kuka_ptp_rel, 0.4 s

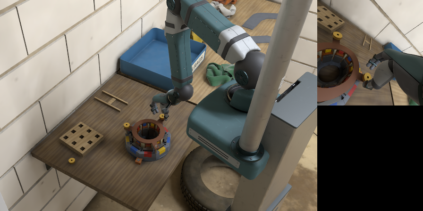R joints 7 70 126 -53 0, 441 -36 105, 0 0 -100, 99 -13 0, 42, tips 6 15 124, 24 72 125, 7 72 125. Torso joints 921. Base. Camera -301 812 1214, 48 -55 -68, -72 -70 5

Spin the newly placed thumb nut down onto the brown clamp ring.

PTP_REL {A1 1.23, A2 -0.57, A3 -3.23, A4 3.59, A5 -0.24}
GRIP(33.9)
SET_thumb({thumb_x 5.8, thumb_y 3.8, thumb_z 0.1})
SET_base({forward -0.1, left 0.0, turn_left 0.05})
